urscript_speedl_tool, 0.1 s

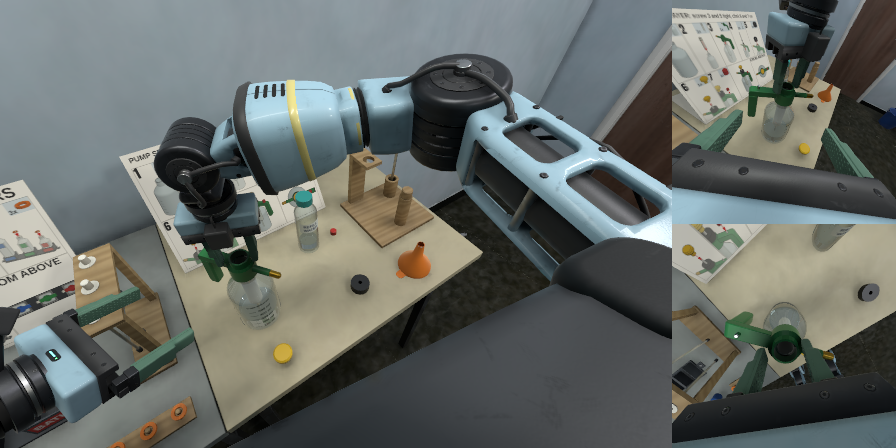R -174 413 303, 0 100 1, 98 -1 20, 48. L -251 385 179, 49 41 77, 85 -1 -53, 110. Base. Head -24 47. Camera 1386, 0 74 68, 100 0 0

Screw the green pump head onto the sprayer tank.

speedl(in_tool([0.000, 0.000, 0.000, -0.01, 0.01, -2.00]), a=5) # right
rq_move(144) # right
speedl(in_tool([0.000, 0.000, 0.000, 0.00, 0.00, 0.00]), a=5) # left
rq_move(0) # left
set_base([0.000, 0.000, 0.00])
set_head([0.00, 0.00])
